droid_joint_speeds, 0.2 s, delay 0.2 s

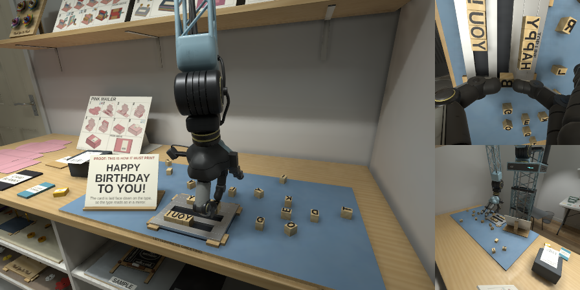R joints -2 67 -6 132 -9 -30 17, 479 -43 63, 18 -3 -98, 97 -15 19, 17, tips 0 -22 157, 30 114 166, 0 18 160, -30 117 164. Torso joints 805. Camera 16 -167 374, 92 22 -31, 23 -97 -3

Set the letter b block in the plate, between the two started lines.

[0.01, 0.01, 0.00, -0.01, -0.01, 0.00, 0.00, 0.91, 0.000, 0.000, 0.000, 0.000, 0.000, 0.000, 0.000, 0.000, 0.000, 0.000, 0.000, 0.000, 0.001]
